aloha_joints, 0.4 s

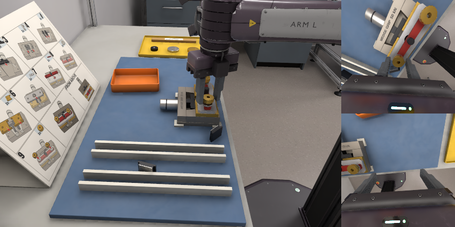R joints -8 1 -8 103 0 -95 9, 407 -175 124, 0 0 -100, 0 -100 0, 110. L joints 11 2 -18 79 -76 -85 -151, 419 70 94, 1 0 -100, -90 -43 -1, 38. Torso joints 945. Base. Camera 490 641 450, 3 -81 -59, -100 -5 2
[0.195, 0.032, -0.318, 1.380, -1.322, -1.482, -2.635, 0.34, -0.139, 0.020, -0.146, 1.791, -0.006, -1.650, 0.153, 1.00, 0.945, 0.000, 0.000, 0.000]

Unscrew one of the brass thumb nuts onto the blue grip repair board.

[0.198, 0.030, -0.315, 1.375, -1.331, -1.482, -2.659, 0.00, -0.138, 0.020, -0.145, 1.791, -0.006, -1.650, 0.153, 1.00, 0.945, 0.000, 0.000, 0.000]
